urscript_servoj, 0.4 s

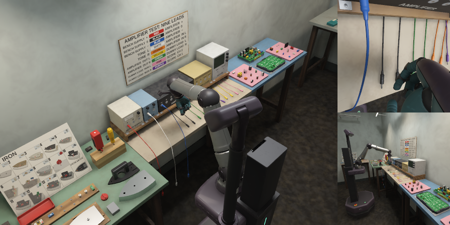R joints 17 39 5 69 -19 79 35, 550 -158 901, -56 21 -80, 50 -69 -53, 8, tips 17 30 106, 18 64 108, 6 43 74, -10 41 66, -21 39 59. Torso joints 546. Base. Camera -466 764 2113, 59 -47 -65, -66 -75 -6
servoj([0.2974, 0.6742, 0.0904, 1.1959, -0.3392, 1.3717, 0.6114])
rq_move(233)
set_thumb([0.017, 0.030, 0.106])
set_index([0.018, 0.064, 0.108])
set_middle([0.006, 0.043, 0.074])
set_ring([-0.010, 0.041, 0.066])
set_little([-0.021, 0.039, 0.059])
set_torso([0.546])
set_base([0.000, 0.000, 0.0000])

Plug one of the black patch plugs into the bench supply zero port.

servoj([0.4096, 0.7498, 0.1120, 1.0951, -0.1510, 1.5220, -0.0851])
set_index([0.017, 0.064, 0.108])
set_middle([0.006, 0.044, 0.074])
